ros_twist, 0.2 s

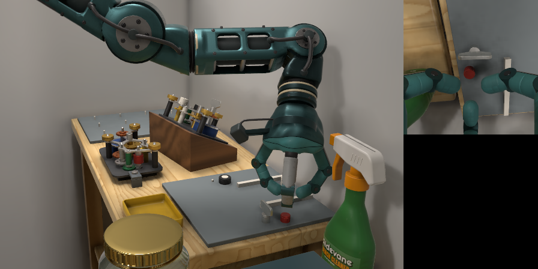R 605 -48 46, -1 0 -100, 25 97 0, 27, tips 0 -22 137, 19 11 137, -19 11 137. Base. Camera 458 -701 379, 1 95 -32, 100 -1 1

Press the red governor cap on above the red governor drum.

twist: {linear: {x: -0.001, y: -0.003, z: -0.022}, angular: {x: 0.00, y: 0.00, z: 0.00}}
gripper: {position: 0.027}
thumb: {thumb_x: 0.000, thumb_y: 0.005, thumb_z: 0.000}
index: {index_x: 0.000, index_y: 0.000, index_z: 0.000}
middle: {middle_x: 0.000, middle_y: 0.000, middle_z: 0.000}
cmd_vel: {linear: {x: 0.000, y: 0.000}, angular: {z: 0.00}}
